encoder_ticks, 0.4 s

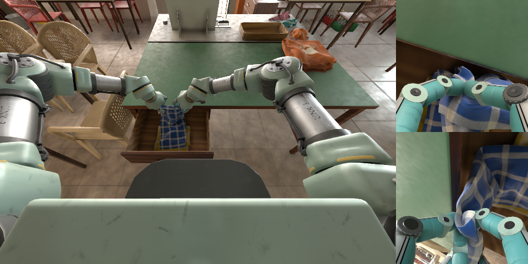R joints 86 6 -118 76 -119 33 100, 610 106 836, 37 47 -80, -90 41 -18, 1, tips 0 -9 143, 8 4 143, -8 2 143. L joints 93 35 -123 96 -133 54 21, 604 204 834, 42 -5 -91, 67 -65 35, 0, tips 0 10 142, 7 0 142, -7 -3 142. Torso joints 369. Base. Head 0 58. Camera 96 1 1389, 53 0 -85, 0 -100 0
3032,2112,708,2909,699,2426,3186,1,0,-9,143,8,4,143,-8,2,143,3108,2449,653,3137,537,2666,2292,0,0,10,142,7,0,142,-7,-3,142,369,0,0,2048,2048,2708

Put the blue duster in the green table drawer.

3023,2134,711,2986,609,2449,3263,26,0,13,128,-22,-13,117,21,-13,117,3101,2475,645,3215,474,2699,2353,22,0,-11,128,-20,12,118,20,11,119,369,0,0,2048,2046,2706
